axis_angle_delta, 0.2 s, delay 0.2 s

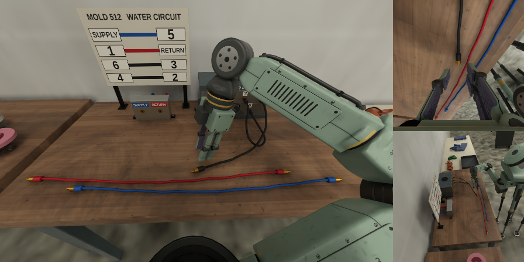R 525 -32 107, -8 22 -97, -94 -34 0, 36. Base. Head -2 40. Camera 241 -3 417, 76 -3 -64, -4 -100 0

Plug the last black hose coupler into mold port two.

position: 0.1 -0.2 -2.9; rotation: 0.00 0.01 -1.00 1.4
